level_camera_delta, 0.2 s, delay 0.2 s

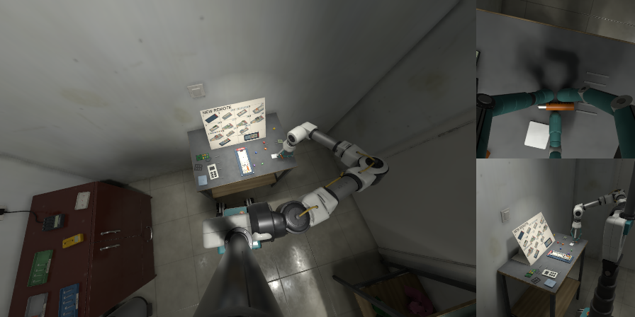R 317 1061 434, 0 100 0, -7 0 -100, 15, tips 0 -9 200, 7 4 200, -21 12 199. Base. Camera 1073, -1 93 36, 100 1 0

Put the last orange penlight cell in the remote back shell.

R497500498500500500485t500506500i495497500m507496500 B500500500
